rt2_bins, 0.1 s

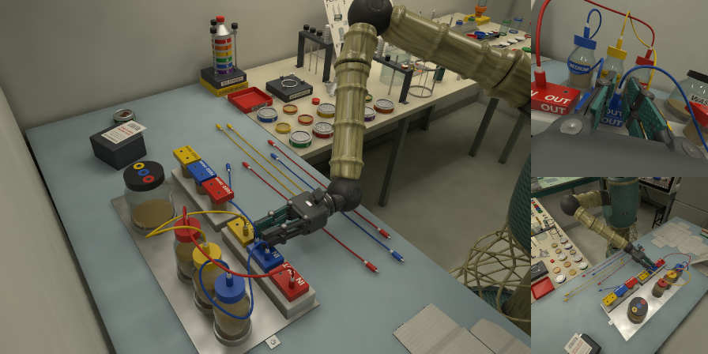R 852 30 101, 89 46 -1, 46 -89 1, 20. Camera 929 621 737, -10 -77 -63, -99 12 1

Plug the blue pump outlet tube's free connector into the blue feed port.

0 120 123 132 122 129 122 209
